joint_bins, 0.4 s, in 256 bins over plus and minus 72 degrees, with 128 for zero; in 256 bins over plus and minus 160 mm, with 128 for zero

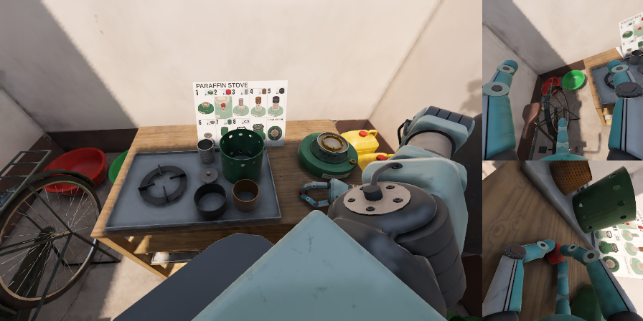R joints 47 83 -141 85 -91 -85 -98, 246 -494 881, 79 49 -37, 62 -63 48, 18, tips 0 -23 146, 3 2 145, -21 12 146. L joints 80 81 -39 129 -116 71 -76, 474 310 1393, 86 -38 -35, -39 -92 5, 142, tips 0 82 147, 71 -41 147, -71 -41 147. Torso joints 482. Base. Head -38 49. Camera 85 -49 1515, 52 -41 -75, -62 -78 0

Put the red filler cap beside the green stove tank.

117 128 140 127 126 129 128 30 127 119 132 134 131 131 118 137 133 127 128 128 128 128 127 128 255 128 128 128 128 128 128 128 128 128 130 128 128 128 128 128
